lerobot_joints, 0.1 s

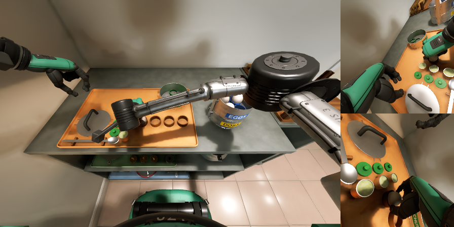R joints 97 4 -103 104 40 -81 70, 446 128 842, 22 -25 -94, 83 55 5, 21, tips 15 22 125, 15 72 126, 6 43 67, -9 41 60, -21 40 54. L joints 96 90 -77 116 99 -62 -9, 471 321 978, 0 1 -100, -82 57 0, 22, tips 14 -29 125, 24 -65 125, 7 -66 125, -10 -40 66, -22 -39 59. Torso joints 204. Base. Head 0 42. Camera 157 0 1244, 62 0 -79, 0 -100 0
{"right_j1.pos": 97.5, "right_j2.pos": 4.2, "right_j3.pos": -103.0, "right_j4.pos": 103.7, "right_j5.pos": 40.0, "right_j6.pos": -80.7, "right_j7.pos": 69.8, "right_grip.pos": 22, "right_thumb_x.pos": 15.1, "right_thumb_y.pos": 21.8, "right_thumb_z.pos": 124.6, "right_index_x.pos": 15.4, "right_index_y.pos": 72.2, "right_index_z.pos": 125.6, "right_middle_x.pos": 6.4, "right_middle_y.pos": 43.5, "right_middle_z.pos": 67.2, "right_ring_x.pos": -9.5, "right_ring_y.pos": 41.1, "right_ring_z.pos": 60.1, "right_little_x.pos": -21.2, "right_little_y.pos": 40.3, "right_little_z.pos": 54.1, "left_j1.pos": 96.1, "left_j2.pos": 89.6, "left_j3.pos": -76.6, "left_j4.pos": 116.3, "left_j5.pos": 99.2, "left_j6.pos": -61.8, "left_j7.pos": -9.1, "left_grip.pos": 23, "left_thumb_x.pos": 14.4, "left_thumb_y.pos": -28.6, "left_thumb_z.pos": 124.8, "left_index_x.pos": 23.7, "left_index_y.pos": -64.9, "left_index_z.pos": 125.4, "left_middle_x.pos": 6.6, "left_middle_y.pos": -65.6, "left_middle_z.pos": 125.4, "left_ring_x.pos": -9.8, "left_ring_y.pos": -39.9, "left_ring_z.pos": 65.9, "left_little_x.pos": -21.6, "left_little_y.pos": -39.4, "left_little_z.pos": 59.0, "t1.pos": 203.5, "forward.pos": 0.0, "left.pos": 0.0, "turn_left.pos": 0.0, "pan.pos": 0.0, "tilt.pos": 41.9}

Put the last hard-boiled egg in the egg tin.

{"right_j1.pos": 100.2, "right_j2.pos": 4.8, "right_j3.pos": -100.4, "right_j4.pos": 105.1, "right_j5.pos": 43.2, "right_j6.pos": -82.3, "right_j7.pos": 68.4, "right_grip.pos": 7, "right_thumb_x.pos": 15.7, "right_thumb_y.pos": 28.1, "right_thumb_z.pos": 123.8, "right_index_x.pos": 16.0, "right_index_y.pos": 65.9, "right_index_z.pos": 124.7, "right_middle_x.pos": 6.4, "right_middle_y.pos": 44.5, "right_middle_z.pos": 66.4, "right_ring_x.pos": -10.5, "right_ring_y.pos": 42.0, "right_ring_z.pos": 59.2, "right_little_x.pos": -20.9, "right_little_y.pos": 40.3, "right_little_z.pos": 54.0, "left_j1.pos": 96.2, "left_j2.pos": 89.7, "left_j3.pos": -76.4, "left_j4.pos": 116.4, "left_j5.pos": 99.3, "left_j6.pos": -62.0, "left_j7.pos": -9.0, "left_grip.pos": 23, "left_thumb_x.pos": 14.5, "left_thumb_y.pos": -28.3, "left_thumb_z.pos": 124.9, "left_index_x.pos": 23.7, "left_index_y.pos": -64.9, "left_index_z.pos": 125.4, "left_middle_x.pos": 6.6, "left_middle_y.pos": -65.7, "left_middle_z.pos": 125.4, "left_ring_x.pos": -9.8, "left_ring_y.pos": -39.8, "left_ring_z.pos": 65.9, "left_little_x.pos": -21.4, "left_little_y.pos": -39.5, "left_little_z.pos": 59.1, "t1.pos": 202.5, "forward.pos": 0.2, "left.pos": 0.0, "turn_left.pos": 0.0, "pan.pos": -0.1, "tilt.pos": 41.9}
